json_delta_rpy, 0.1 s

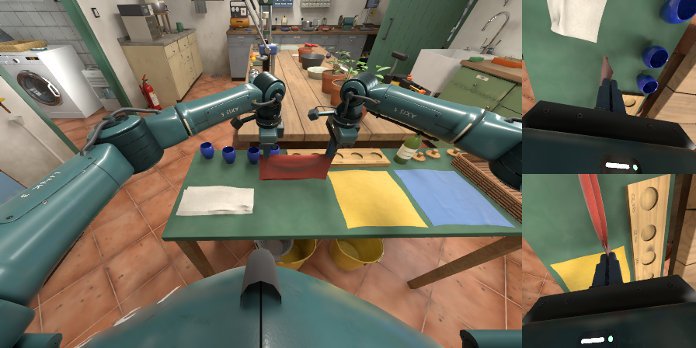R 560 -225 945, 14 0 -99, 99 2 14, 3. L 558 -19 946, 13 0 -99, 99 1 13, 2. Base. Head 0 45. Camera 111 0 1298, 71 0 -71, 0 -100 0

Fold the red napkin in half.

{"right": {"position": {"x": -0.1, "y": 0.0, "z": -1.0}, "rotation": {"roll": 0.0, "pitch": -0.6, "yaw": 0.0}, "grip": 0.05}, "left": {"position": {"x": -0.8, "y": -0.9, "z": -1.7}, "rotation": {"roll": 0.0, "pitch": -0.5, "yaw": 0.5}, "grip": 0.05}}
